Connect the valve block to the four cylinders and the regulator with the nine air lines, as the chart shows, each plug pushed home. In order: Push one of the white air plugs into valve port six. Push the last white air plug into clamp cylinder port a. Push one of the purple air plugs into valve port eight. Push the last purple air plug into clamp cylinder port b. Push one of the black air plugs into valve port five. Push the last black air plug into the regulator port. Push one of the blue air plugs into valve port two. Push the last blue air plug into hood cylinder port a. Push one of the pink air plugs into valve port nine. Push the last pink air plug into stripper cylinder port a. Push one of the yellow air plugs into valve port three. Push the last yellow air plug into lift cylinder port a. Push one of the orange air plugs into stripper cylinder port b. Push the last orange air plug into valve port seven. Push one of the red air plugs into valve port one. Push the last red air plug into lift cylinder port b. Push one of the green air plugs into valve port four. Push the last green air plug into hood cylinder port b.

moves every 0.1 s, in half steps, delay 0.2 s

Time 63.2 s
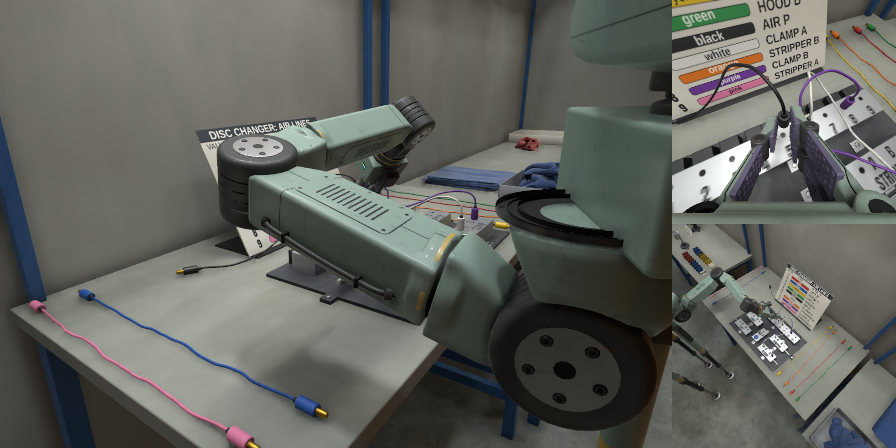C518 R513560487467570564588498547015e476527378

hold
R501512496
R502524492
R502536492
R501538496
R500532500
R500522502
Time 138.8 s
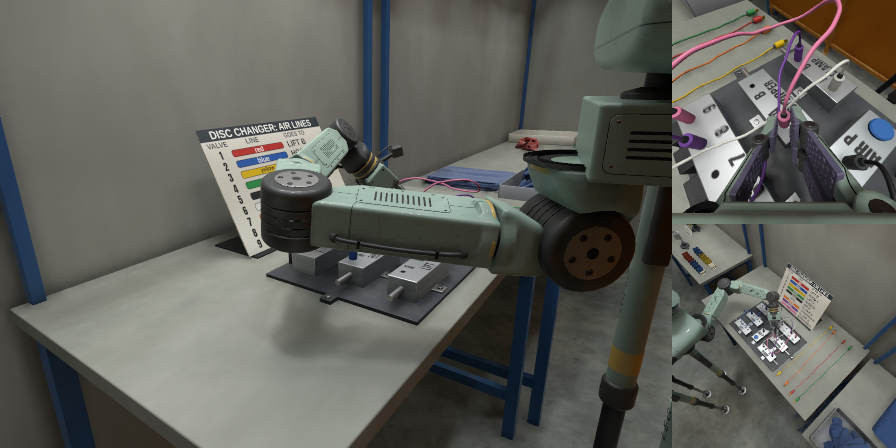C518 R542571491567571520527501404014e486539391

R504516501489500530500e516434522
R502520500493500523500
R502524500
hold
hold
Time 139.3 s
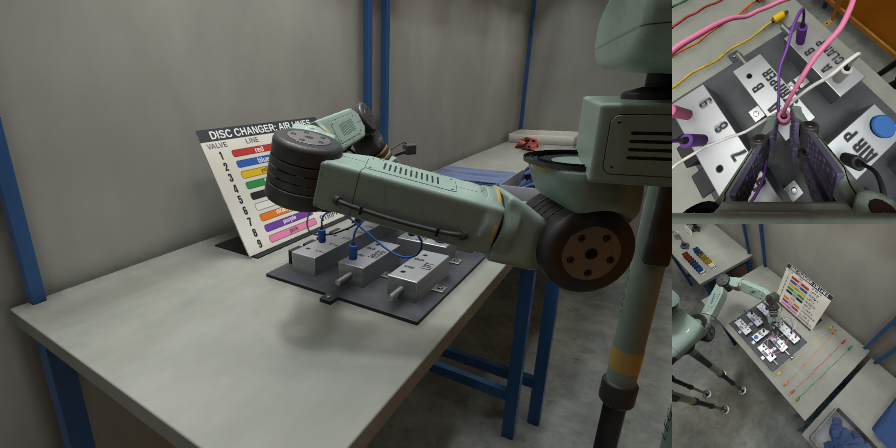C518 R542571491553583516527502404015e488527394

hold
hold
R500512500
R500506500
R500502500
R500502500498500502510
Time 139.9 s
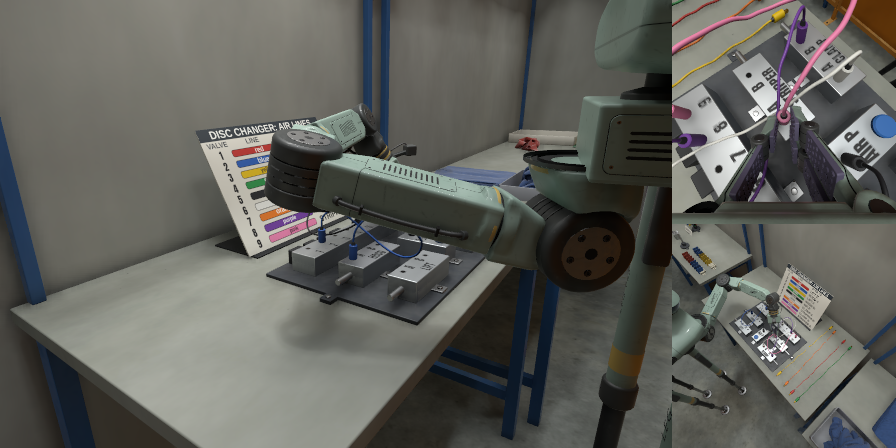C518 R542572491552584516527501404014e489527394

R500502500498500502509
hold
R500500500
R498496500
R490478498
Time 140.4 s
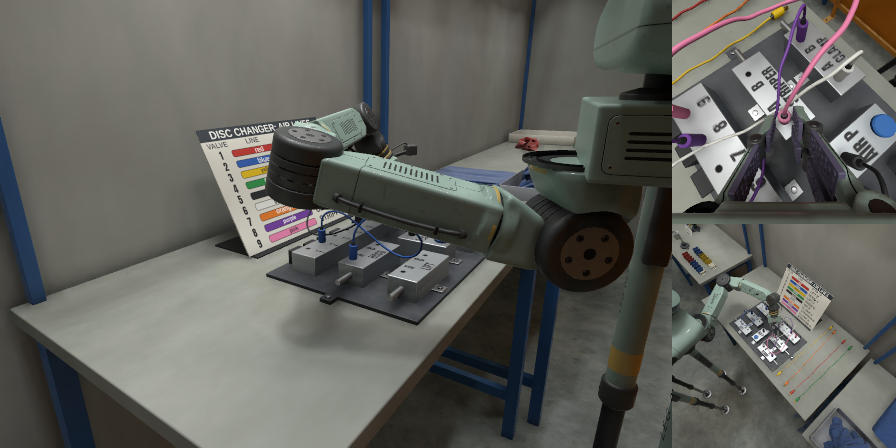C518 R542572491552584514527500404024e489526395

R479458493
R471434492499490504500
R469418491499478506500
R477410495494460511500e516450475
R486412499491446514500e515458485
